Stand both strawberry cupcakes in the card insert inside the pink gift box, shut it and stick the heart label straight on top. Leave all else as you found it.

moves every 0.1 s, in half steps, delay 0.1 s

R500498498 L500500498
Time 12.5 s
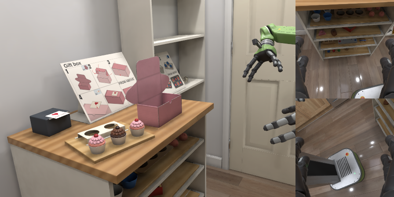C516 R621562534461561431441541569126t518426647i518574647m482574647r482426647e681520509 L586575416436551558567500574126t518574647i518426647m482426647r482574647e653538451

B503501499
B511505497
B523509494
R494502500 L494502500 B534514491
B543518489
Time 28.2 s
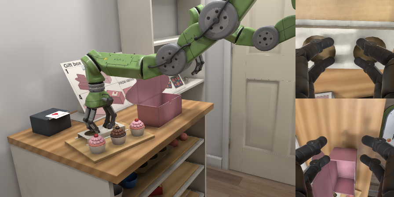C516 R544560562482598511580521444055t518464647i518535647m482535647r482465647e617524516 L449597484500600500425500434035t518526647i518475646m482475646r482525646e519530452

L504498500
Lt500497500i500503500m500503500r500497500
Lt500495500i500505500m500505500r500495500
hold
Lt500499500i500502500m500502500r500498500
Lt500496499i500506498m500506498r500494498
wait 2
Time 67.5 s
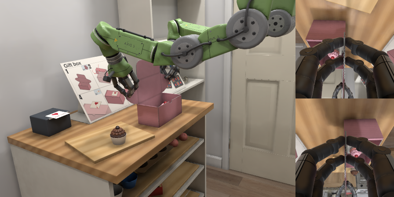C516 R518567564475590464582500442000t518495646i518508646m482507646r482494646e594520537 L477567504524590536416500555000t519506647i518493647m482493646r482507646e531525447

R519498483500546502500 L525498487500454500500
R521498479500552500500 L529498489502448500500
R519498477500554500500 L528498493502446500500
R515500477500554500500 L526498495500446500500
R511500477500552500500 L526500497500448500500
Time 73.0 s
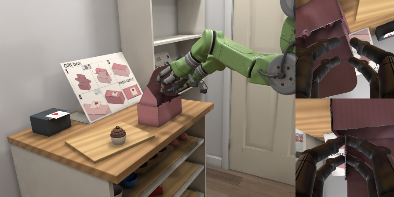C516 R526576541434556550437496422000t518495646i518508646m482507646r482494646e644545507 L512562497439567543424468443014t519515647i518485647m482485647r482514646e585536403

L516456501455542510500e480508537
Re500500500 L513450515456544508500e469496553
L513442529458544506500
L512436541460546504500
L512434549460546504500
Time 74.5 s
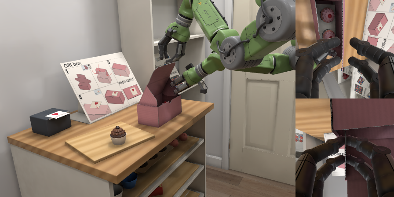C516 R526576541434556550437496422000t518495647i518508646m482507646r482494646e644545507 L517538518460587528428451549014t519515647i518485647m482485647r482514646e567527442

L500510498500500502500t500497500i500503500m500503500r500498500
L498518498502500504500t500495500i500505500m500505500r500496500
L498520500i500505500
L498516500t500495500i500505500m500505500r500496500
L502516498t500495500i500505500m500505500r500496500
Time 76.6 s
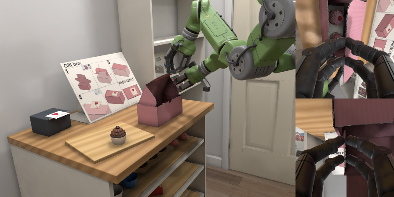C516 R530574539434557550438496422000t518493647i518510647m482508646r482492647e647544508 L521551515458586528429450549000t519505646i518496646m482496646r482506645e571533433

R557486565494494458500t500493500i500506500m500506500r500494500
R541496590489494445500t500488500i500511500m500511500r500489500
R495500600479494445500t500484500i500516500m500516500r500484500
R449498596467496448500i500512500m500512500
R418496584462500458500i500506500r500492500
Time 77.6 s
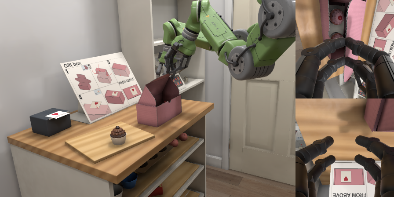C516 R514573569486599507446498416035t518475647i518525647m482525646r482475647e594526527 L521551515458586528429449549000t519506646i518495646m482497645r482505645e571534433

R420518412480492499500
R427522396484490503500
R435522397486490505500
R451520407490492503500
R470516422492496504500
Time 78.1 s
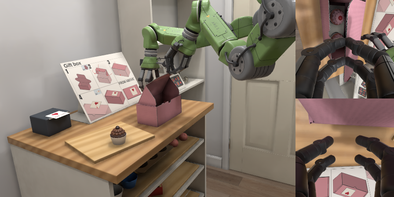C516 R495577547488599489452485413035t518475647i518525647m482525646r482475647e575518528 L522551515458586528429449549000t519506646i518495646m482497645r482505645e571534433

R489510443
R504504462 L502504498500498500500
R509502480 L506512496502498502500
L510522495504500504500
R504502496498498500500i500501500 L510530493504500506500
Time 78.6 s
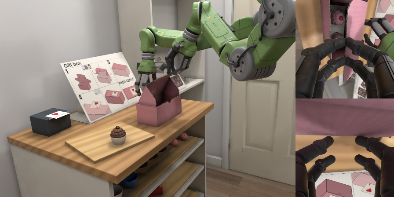C516 R492579537487598487453482413034t518475647i518525646m482525646r482475647e575520524 L522552514457586529429449548000t519506646i518495646m482497645r482505645e571534433

L510532493504500506500
R506500496 L510534495507500510500
R508496496502500498500 L510538495509500514500
R510488493506504496500i500502500 L508540494511500517500
R512482491510506493500 L508540494511500517500
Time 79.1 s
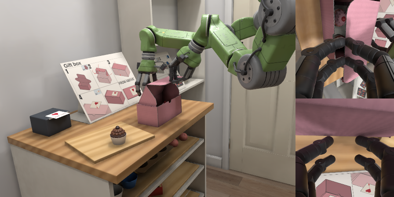C516 R493578536488598487453483413034t518475647i518525646m482525646r482475647e575520523 L524561513450580534434440545000t519506646i518495646m482496645r482506646e574538424

R515478489514508491500i500502501 L504540496511500517500
R517476489515510489500 L500540500509500514500
R517476487514512491500 L494540504507500512500
R517476489512510491500 L492538506507500512500
R517478489508506494500i500499500 L490534507509500512500t500493497i500509495m500508496r500492496
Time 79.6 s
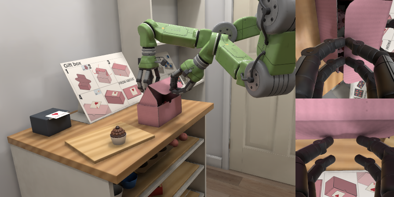C516 R496573534495600500445497417036t518475647i518527647m482525646r482475647e575518519 L523571513441570540442429539000t519506646i518495646m482495646r482507646e575541414

R516478491 L490528509507500510500t500492497i500510495m500509496r500490496
R516482491 L488520509504500506500t500492496i500511494m500511495r500489495
R512486493 L488514509t500491496i500513494m500512494r500488495
R508492496i500499499 L488512509502500502500
R504496498 L485510511
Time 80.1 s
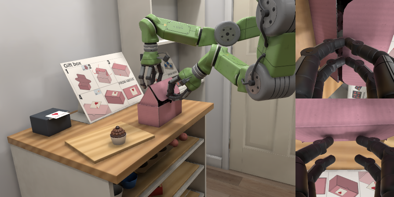C516 R500568532497600502444500417035t518475647i518526647m482525646r482475647e577517517 L520577516437565543446424536000t519505646i518494646m482496646r482507646e576543414

R504502498 L485508511502500502500
R504506498t500499499 L488506509
R506512498 Lt500496498i500507497m500506497r500494497
R506516496500500502500 Lt500498499i500504498m500503499r500497499
R508518496502500504500i500501501 Lt500499499m500502499r500498499
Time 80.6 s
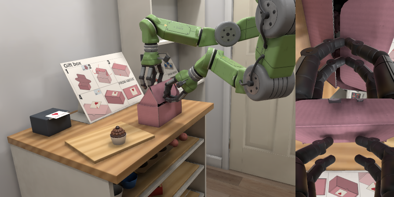C516 R500570532497600502444500417034t518474646i518525646m482525646r482475647e577518517 L517579518436563543447423535000t519505646i518494646m482495646r482507646e575544416

R508518496t500499500 Li500504498
Rt500502500i500496500m500495499r500505499 Lt500498499i500505498m500504498r500496498
Rt500506499i500491498m500490497r500510497 Lt500494497i500510496m500509496r500491496
Rt500508498i500489497m500488497r500512496 Lt500491496i500513494m500512494r500488494
Rt500506499i500492498m500493498r500507498
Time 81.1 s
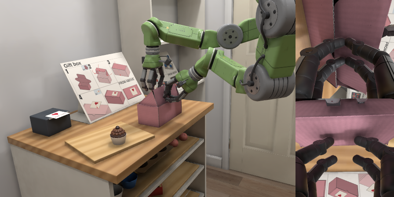C516 R501572531495600503444500417028t518477646i518521645m482519645r482481645e579520516 L517579518436563543447423535000t519506646i518494646m482495646r482507646e575544416

R504504498t500497501i500506502m500507502r500493502 L502498494498500498500t500492497r500489495
R506510496502500502500t500493502i500510503m500511503r500489503 L507492474493496484500t500500499i500503497m500502498r500498498
R508518496504500502500t500492503 L508486460489494473500t500512501i500490500m500488501r500510501
Rt501493502i500507502 L504486470493494480500t500516501i500483501m500481501r500516501
Ri500506501 L501494488t500516501i500483501r500516501
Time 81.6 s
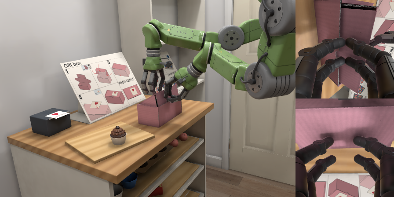C516 R501574531494600504444501417032t518474647i518522646m482525646r482475646e580522516 L518577512443573538438431537004t519511646i518491645m482491646r482510645e576542415

R504502500500500502500i500506501
R504502500
Rt500499500 L502498500500500500500t500504500m500498500r500505501
Lt499504500
Rt500499500 Lt499504501r500505502
R502498500 L502500500t499504501
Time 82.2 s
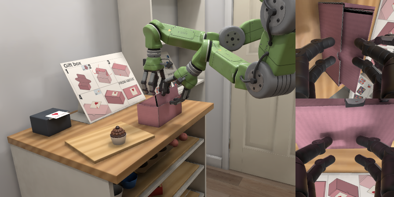C516 R501574531494600505444500417037t519473647i518526646m482526647r482474646e581522516 L518577511444574537436433537030t518523646i518476646m482476647r482522646e576542416

Lr500506501
Rt500501500 Lr500505501
Lr500505501
Rt500502500i500501501 Lt501502501
R504506498t500499500i500504501m500502500r500498500 L501496490498498494500
R506514494502500502500 L502490466493494480500
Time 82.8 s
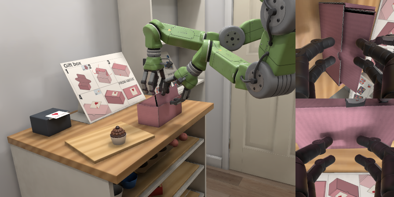C516 R501574531494600504444500417037t519474647i518527647m482526647r482474646e581522516 L518577511444574537436433537033t518525647i518476646m482476647r482525647e577542415

R510522493502500504500m500502500 L485486443492482466500t500500501
R510524495504500504500i500504500r500499500 L452488429492466456500t500498500r500499500
R510522495504500504500 L418492426497452450500t500498499r500497499
R506518496 L397492435501442450500t500498499
R504516496 L390490456506434456500
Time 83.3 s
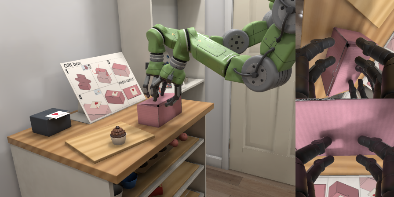C516 R503579530491599506444500417041t519472647i518529646m482528647r482473646e584526514 L507576496466591522410461519032t519525647i518476646m482476647r482526647e576539422

R502508498502500502500 L390488492516428471500
R502490498 L393488519521424483500r500499500
R504462500500498502500i500501501 L396490529524422491500
R506438506500492500500i500499500 L401488521526424493500
R515436515502480500500i500498500 L406488499530426496500
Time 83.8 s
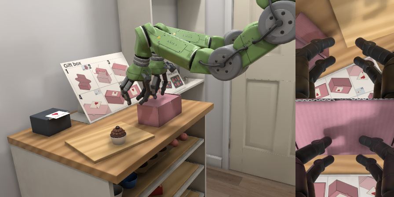C516 R503576530489599507445500417043t519472647i518531647m482528647r482472646e586526514 L479574496474595519412485454032t519524647i518476646m482476647r482524647e557533439

R523452521504468500500i500498500 L409488473534426496500
R527474525504462502500 L414490450538426496500
R527488525504462502500i500499500 L417492436538428498500
R527496525504462500500 L417496434538428498500
R525496527504462500500 L417496444540430496500
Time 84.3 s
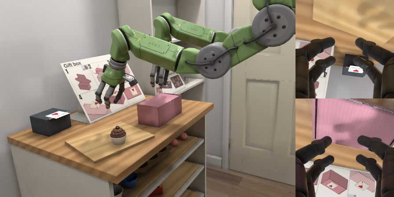C516 R509567535486599506471502404041t519472647i518529647m482528647r482472646e590524516 L455571487464589528458512410032t519524647i518476646m482476647r482524647e547531439

R525496529504462500500 L422500462544430496500
R527496529504462500500 L429504484548432496500
R527494527504462500500 L436508507550436495500
R527494527504460500500 L441510523554440495500
R527496527504460502500 L444514537556440497500
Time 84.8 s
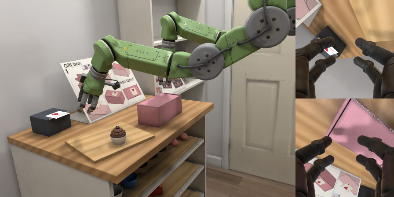C516 R515566542484599504505505400041t519472647i518529647m482528647r482472646e596524518 L435572482451578538515551415032t519524647i518476646m482476647r482524647e541531436

R527496527504462502500 L446518543554444497500
R527496527504462500500 L446522547554448499500
R525496527504462500500 L448524543548458500500
R527496527504462500500 L456524536536470502500
R527494527504462502500 L471516527522484503500
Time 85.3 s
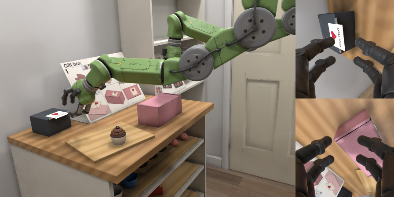C516 R521566549482598502539509408040t519472647i518529647m482528647r482472646e601524519 L420577492435562545547579460032t519524647i518476646m482476647r482524647e535532439

R527496525504462500500 L489508513510494505500
R527496525504462500500
R527494527504462500500e510486508 Le500504502
R527494527504462502500e508486508 L504498502
R525496525504464502500e508488508 L502498502500500500500e496500502
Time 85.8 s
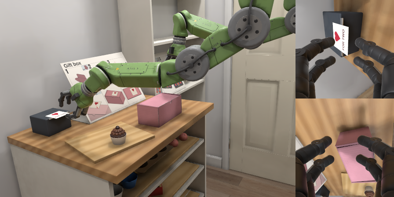C516 R527565556481598499568512427040t519472647i518529647m482528647r482472646e605522521 L417579494432558545548582468032t519524647i518476646m482476647r482524647e532532441

R521498523504468500500
R515498515502476500500
R511496511502484500500
hold
hold
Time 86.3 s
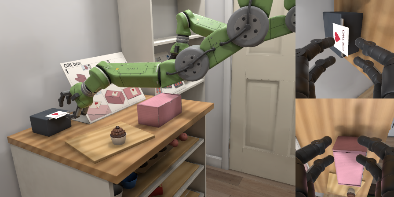C516 R531564561481598496582514445040t519472647i518529647m482528647r482472646e607520522 L417579495432558545548582468032t519524647i518476646m482476647r482524647e532533441

hold
L492510504500498500500t500498500i500502500m500502500r500498500
L482522509t500495500i500504500m500505500r500495500
L477526511502498500500i500504500
L477524511502496502500t500497499i500503499m500504499r500496499
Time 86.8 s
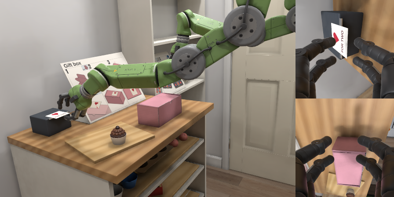C516 R531564561481598497582514444040t519472647i518529647m482528647r482472646e607520522 L414582496432558545548582468027t519521647i518478646m482479647r482522647e530532442

L479520511t500494498i500509498m500509497r500491497
L481514511t500499500i500501500m500501500r500499500
L483506511t500497499i500504499m500505499r500495499
L485504511t500503501i500497501m500496501r500504501
L492500508t500502501i500498501m500497501r500503501
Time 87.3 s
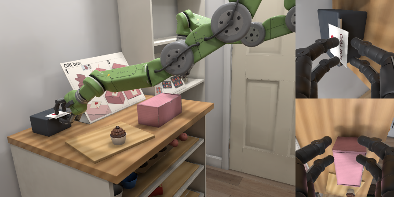C516 R531564561481598497582514444040t519472647i518529647m482528647r482472646e607520522 L408586499431557544548582470017t519517646i518483645m482484645r482516645e522528445

hold
hold
hold
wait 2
L504498498
hold
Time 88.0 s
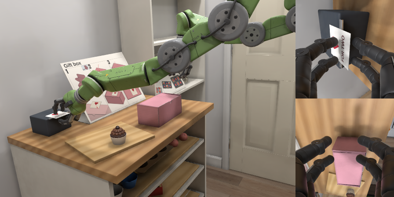C516 R531564561481598497582514444040t519472647i518529647m482528647r482472646e607520522 L407586500431557544548582470022t519519647i518481646m482481646r482519646e520527446

L504496498
L504496500
hold
hold
Lt500495500i500504500m500505500r500495500
hold
